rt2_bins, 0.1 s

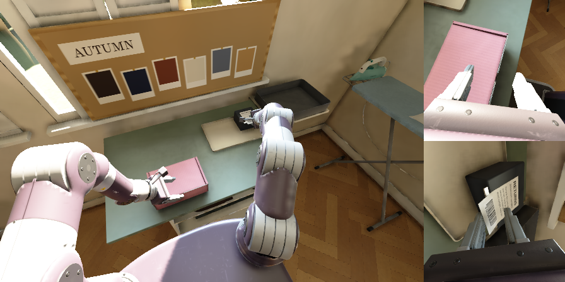R 620 -527 904, 64 -23 -73, 75 -3 66, 36. L 359 -10 944, 17 -63 -76, -99 -12 -12, 71. Base. Head -22 51. Camera 13 -30 1641, 58 -23 -78, -37 -93 0

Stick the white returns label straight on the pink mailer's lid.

0 128 128 128 128 128 128 158 128 128 128 128 128 128 61 128 128 128 128 128
